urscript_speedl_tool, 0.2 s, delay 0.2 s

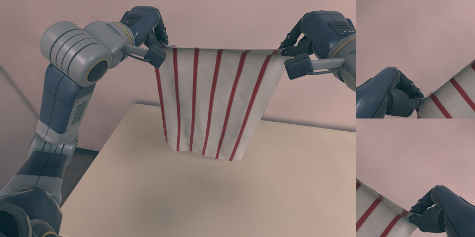R 248 136 384, 3 64 76, 2 -77 64, 0, tips 15 45 124, 23 51 126, 6 52 126, -12 47 122, -28 49 109. L -42 138 447, 29 64 71, -24 77 -59, 0, tips 13 -43 123, 22 -50 126, 2 -52 128, -13 -47 121, -28 -49 109. Base. Head 12 42. Camera 1474, 0 67 74, 100 0 0

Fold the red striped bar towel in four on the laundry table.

speedl(in_tool([0.000, 0.000, 0.000, 0.00, 0.00, 0.00]), a=5) # right
rq_move(255) # right
set_thumb([0.000, 0.000, 0.000]) # right
set_index([0.000, 0.000, 0.000]) # right
set_middle([0.000, 0.000, 0.000]) # right
set_ring([0.000, 0.000, 0.000]) # right
set_little([0.000, 0.000, 0.000]) # right
speedl(in_tool([0.000, 0.000, 0.000, 0.00, 0.00, 0.00]), a=5) # left
rq_move(255) # left
set_thumb([0.000, 0.000, 0.000]) # left
set_index([0.000, 0.000, 0.000]) # left
set_middle([0.000, 0.000, 0.000]) # left
set_ring([0.000, 0.000, 0.000]) # left
set_little([0.000, 0.000, 0.000]) # left
set_base([0.000, 0.000, 0.00])
set_head([0.00, 0.00])
